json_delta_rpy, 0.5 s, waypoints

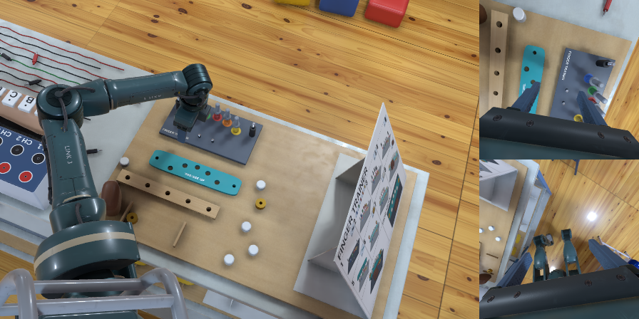R 335 -109 328, 0 0 -100, 0 -100 0, 110. L 322 600 109, -9 9 -99, 64 77 2, 72. Base. Camera 150 -115 1217, 21 45 -87, 95 -31 7

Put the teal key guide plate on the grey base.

{"right": {"position": {"x": 0.1, "y": 0.0, "z": 0.0}, "rotation": {"roll": 0.0, "pitch": -0.1, "yaw": 0.0}}, "left": {"position": {"x": -6.5, "y": -90.5, "z": -44.7}, "rotation": {"roll": -4.9, "pitch": -5.4, "yaw": 0.8}}, "base": {"forward": 0.0, "left": -0.1, "turn_left": 0.0}}
